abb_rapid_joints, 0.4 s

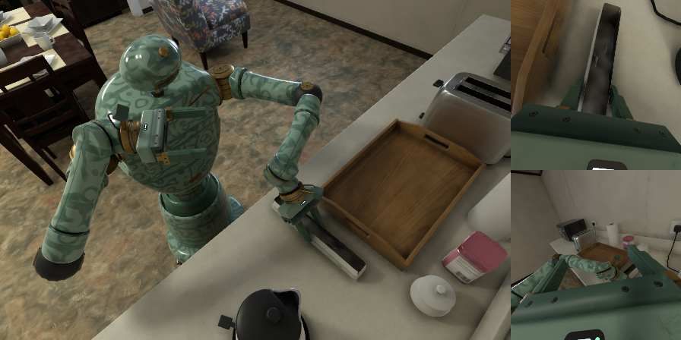R joints 101 40 -34 133 -132 77 24, 435 -48 369, 58 81 -7, 81 -59 -1, 110. L joints 110 26 -96 95 -149 87 51, 665 94 28, 64 0 -77, 0 -100 0, 47. Torso joints 215. Camera 853 -238 796, -48 38 -79, 68 73 -6
T_ROB_R: MoveAbsJ [101.3,39.5,-34.2,133.0,-131.7,76.5,23.6], vmax, fine, tool0;
T_ROB_R: g_MoveTo 110.0;
T_ROB_L: MoveAbsJ [109.7,25.7,-96.2,94.5,-148.9,86.9,50.5], vmax, fine, tool0;
T_ROB_L: g_MoveTo 47.3;
Set_torso [215.5];

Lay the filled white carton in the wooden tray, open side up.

T_ROB_L: MoveAbsJ [115.2,26.0,-93.9,93.9,-144.3,90.4,45.9], vmax, fine, tool0;
T_ROB_L: g_MoveTo 44.6;
